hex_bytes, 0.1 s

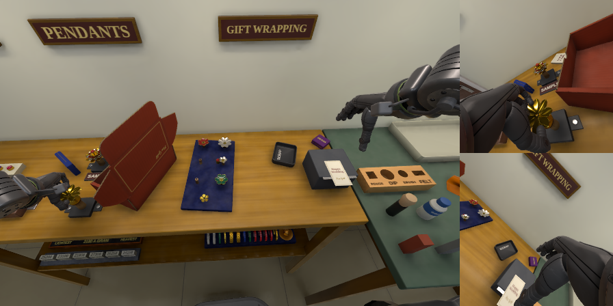R 275 307 332, 0 100 0, -9 0 100, 81, tips 13 -10 103, 18 89 104, 3 90 105, -11 90 102, -24 88 86. L -439 487 266, 3 100 2, 44 1 -90, 26, tips 13 -14 90, 13 -68 91, 5 -37 58, -8 -34 51, -18 -33 47. Base. Camera 564, 0 76 65, 100 0 0

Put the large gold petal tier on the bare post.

8008008008008008000008008008008008008008008008008008008008008008007F680782081D82D805B6A800800800800800800800800800800800800800800800800800800
